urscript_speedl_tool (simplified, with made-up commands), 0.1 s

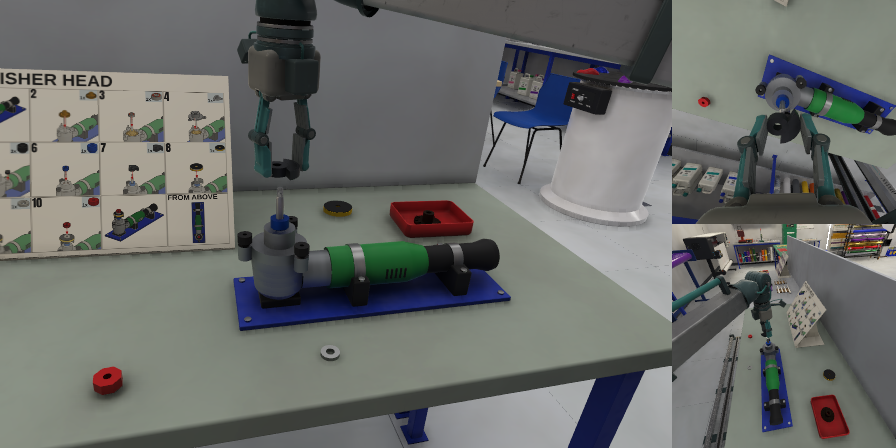R -55 190 564, -1 100 0, 79 0 61, 41. Base. Camera 403, 3 44 90, 100 -7 0

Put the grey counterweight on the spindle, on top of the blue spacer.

speedl(in_tool([-0.001, 0.002, 0.028, 0.00, 0.00, 0.00]), a=5)
rq_move(155)
set_base([0.000, 0.000, 0.00])
